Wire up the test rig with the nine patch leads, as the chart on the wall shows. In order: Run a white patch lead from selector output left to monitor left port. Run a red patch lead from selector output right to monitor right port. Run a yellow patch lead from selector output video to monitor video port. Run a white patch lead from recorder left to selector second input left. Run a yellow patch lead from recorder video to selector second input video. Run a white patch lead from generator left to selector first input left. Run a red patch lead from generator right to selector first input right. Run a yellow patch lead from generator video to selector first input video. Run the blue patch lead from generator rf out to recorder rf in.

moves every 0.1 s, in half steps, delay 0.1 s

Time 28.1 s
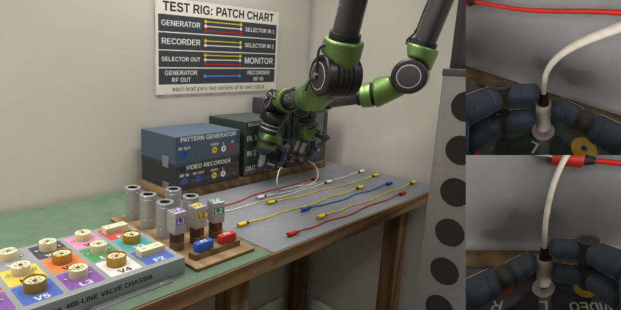C513 R566592643491599512432503427007t500487630i512511631m488512631e632510585 L537591617524587542429546447008t500514630i512490631m488488631e562510524

Rt500523482i500482489m500482489 Lt500479484i500514490m500516490
R498498501 L498500501t500478482i500516489m500518489
R494498506497500497500 L495500506502500501500t500480483
R489496512i500484490 L491500511t500481485
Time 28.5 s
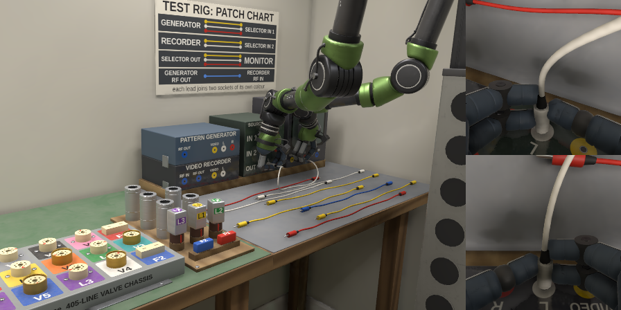C513 R566592643492599511432503427004t500490628i512510630m488511630e632510585 L537592617524587542428546447003t500510627i512490630m488489630e562510524

R482496518 L484498517i500515491
R477496522 L479496521
R474494525 L476494524
R475494522 L480496523
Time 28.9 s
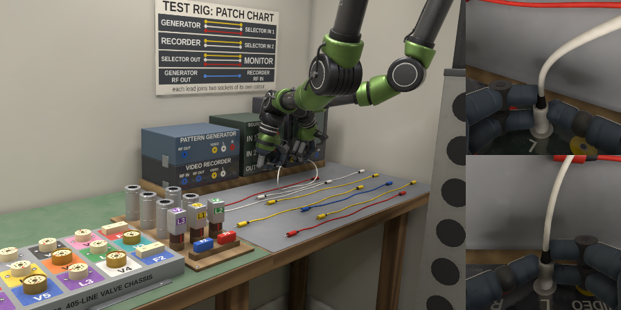C513 R566592644493599510432503427003t500490627i512510630m488512630e628509587 L536592618524587543428546447003t500510627i512490630m488488630e561509526

R479496519
R483496514 L488496516
R491496505 L494496508
R498496499 L501496502
